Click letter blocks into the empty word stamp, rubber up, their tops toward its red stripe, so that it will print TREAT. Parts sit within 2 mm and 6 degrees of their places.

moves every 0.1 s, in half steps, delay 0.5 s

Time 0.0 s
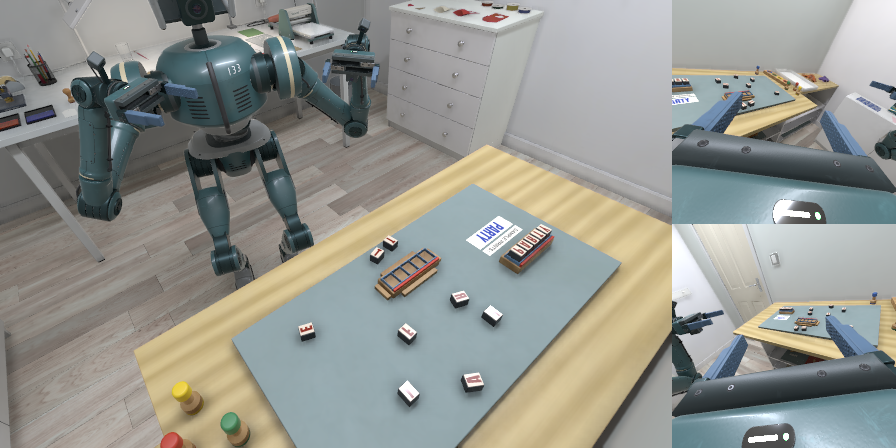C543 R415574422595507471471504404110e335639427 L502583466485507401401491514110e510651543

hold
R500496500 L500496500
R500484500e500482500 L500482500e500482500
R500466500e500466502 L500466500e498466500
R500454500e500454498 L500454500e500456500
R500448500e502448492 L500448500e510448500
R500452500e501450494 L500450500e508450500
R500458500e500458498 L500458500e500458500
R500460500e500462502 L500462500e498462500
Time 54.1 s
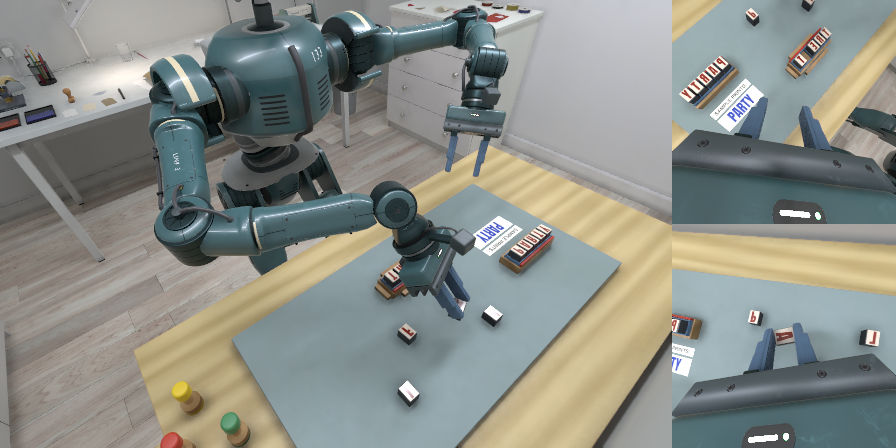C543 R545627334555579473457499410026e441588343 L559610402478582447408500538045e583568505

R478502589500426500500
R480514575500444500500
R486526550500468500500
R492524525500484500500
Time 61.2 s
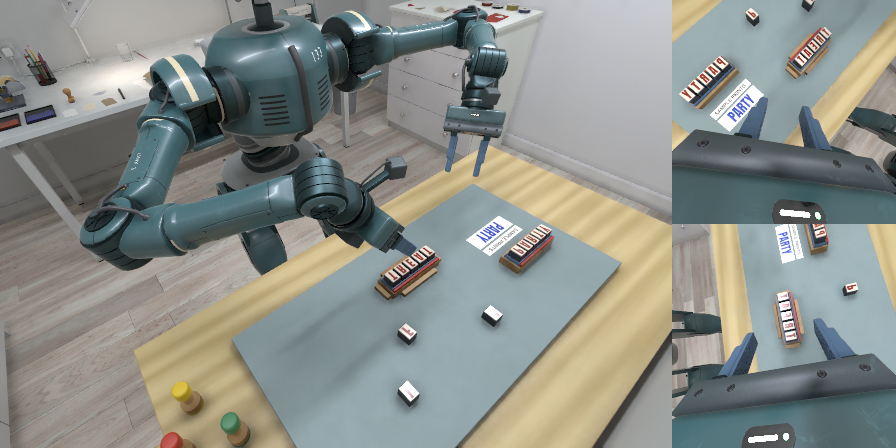C543 R518609357548579538561501421080e418584339 L559610402478582447408500538045e583568505

done
